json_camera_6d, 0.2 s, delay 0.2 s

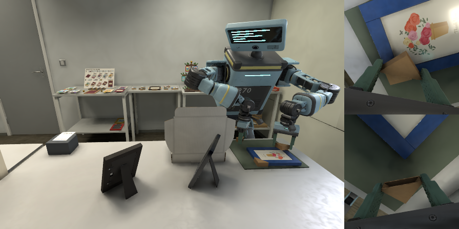R 399 143 1049, 0 94 34, -55 28 -78, 68. L 593 165 985, 0 95 32, -86 -16 48, 67. Base. Camera 536, 0 -95 -32
{"right": {"position": [0.399, 0.143, 1.049], "rotation": [0.834, 0.183, -0.521, -0.552, 0.281, -0.785], "gripper": 0.068}, "left": {"position": [0.593, 0.165, 0.985], "rotation": [-0.506, 0.279, -0.816, -0.862, -0.165, 0.479], "gripper": 0.067}, "base": [0.000, 0.000, 0.000]}

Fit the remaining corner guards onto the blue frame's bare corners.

{"right": {"position": [0.406, 0.164, 1.040], "rotation": [0.706, 0.235, -0.668, -0.708, 0.242, -0.664], "gripper": 0.063}, "left": {"position": [0.614, 0.187, 0.925], "rotation": [0.071, 0.316, -0.946, -0.997, 0.026, -0.066], "gripper": 0.063}, "base": [0.000, 0.000, 0.000]}
